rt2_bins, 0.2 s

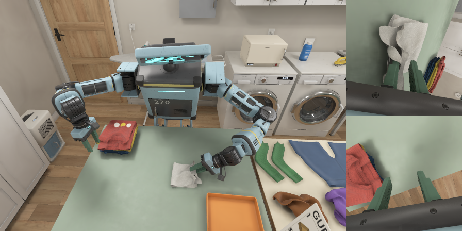R 491 -323 209, 3 14 -99, 98 -18 1, 49. L 476 143 33, 3 -82 -56, -2 -57 82, 19. Base. Camera 1082 93 869, -78 -6 -62, -7 100 -1

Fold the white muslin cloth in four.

0 128 128 128 128 128 128 142 128 127 132 128 128 128 203 128 128 128
